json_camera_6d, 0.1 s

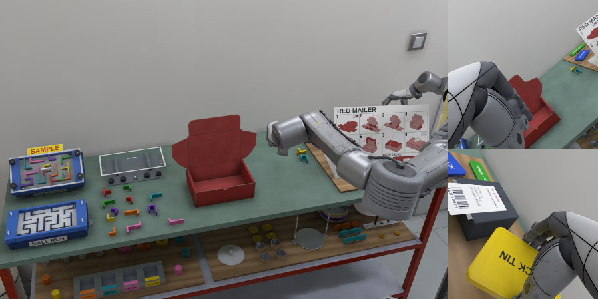R 823 -170 2298, -1 82 57, -78 -36 51, 85, tips 10 -5 134, 25 96 135, 6 96 135, -11 97 131. L 169 6 1466, -3 65 76, 8 76 -64, 0, tips 22 -47 87, 19 -52 134, 7 -47 80, -11 -43 71. Base. Camera 1274, 1 -82 -57
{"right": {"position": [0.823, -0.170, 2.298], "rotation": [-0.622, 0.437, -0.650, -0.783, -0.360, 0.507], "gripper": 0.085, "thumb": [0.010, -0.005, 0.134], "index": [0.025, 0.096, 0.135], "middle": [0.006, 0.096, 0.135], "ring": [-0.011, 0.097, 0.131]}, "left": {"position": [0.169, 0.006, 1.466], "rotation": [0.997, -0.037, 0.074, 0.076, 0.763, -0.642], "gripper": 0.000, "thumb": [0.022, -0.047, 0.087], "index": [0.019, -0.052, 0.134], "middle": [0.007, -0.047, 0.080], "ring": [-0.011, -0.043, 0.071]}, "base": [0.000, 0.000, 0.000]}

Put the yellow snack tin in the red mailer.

{"right": {"position": [0.821, -0.175, 2.292], "rotation": [-0.743, 0.378, -0.553, -0.670, -0.429, 0.606], "gripper": 0.069, "thumb": [0.008, 0.014, 0.135], "index": [0.024, 0.085, 0.135], "middle": [0.006, 0.090, 0.135], "ring": [-0.011, 0.095, 0.131]}, "left": {"position": [0.169, 0.006, 1.466], "rotation": [0.997, -0.037, 0.074, 0.076, 0.763, -0.642], "gripper": 0.000, "thumb": [0.022, -0.048, 0.086], "index": [0.019, -0.051, 0.135], "middle": [0.006, -0.047, 0.080], "ring": [-0.011, -0.043, 0.072]}, "base": [0.000, 0.000, 0.000]}
